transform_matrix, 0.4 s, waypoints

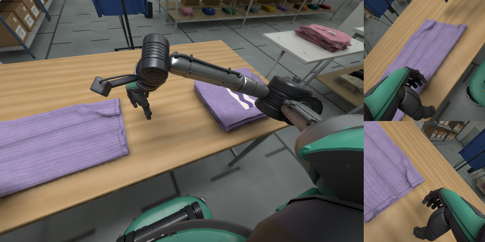R 458 -36 87, -11 -2 -99, 94 32 -11, 60, tips 15 9 125, 21 84 125, 4 84 125, -13 84 122, -28 87 110. L 306 343 93, -25 5 -97, -91 33 26, 59, tips 15 -10 124, 21 -84 125, 4 -84 125, -12 -84 122, -28 -86 109. Base. Head -22 44. Camera 156 -31 425, 52 -27 -81, -37 -93 7
right matrix: -0.316 0.942 -0.112 0.458 0.949 0.316 -0.019 -0.036 0.018 -0.113 -0.993 0.087; gripper: 0.060; thumb: 0.015 0.009 0.125; index: 0.021 0.084 0.125; middle: 0.004 0.084 0.125; ring: -0.013 0.084 0.122; little: -0.028 0.087 0.110
left matrix: -0.334 -0.908 -0.254 0.306 -0.942 0.331 0.055 0.343 0.034 0.258 -0.966 0.093; gripper: 0.059; thumb: 0.015 -0.010 0.124; index: 0.021 -0.084 0.125; middle: 0.004 -0.084 0.125; ring: -0.012 -0.084 0.122; little: -0.028 -0.086 0.109
base: 0.000 0.000 0.000
head: -0.383 0.769

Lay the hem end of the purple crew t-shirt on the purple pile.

right matrix: -0.697 0.714 -0.066 0.505 0.716 0.697 -0.027 0.003 0.027 -0.066 -0.997 0.076; thumb: 0.015 0.009 0.124; ring: -0.013 0.085 0.122
left matrix: -0.703 -0.693 -0.161 0.334 -0.709 0.701 0.077 0.246 0.060 0.169 -0.984 0.078; gripper: 0.060; thumb: 0.015 -0.009 0.124; ring: -0.012 -0.085 0.122
head: -0.382 0.769
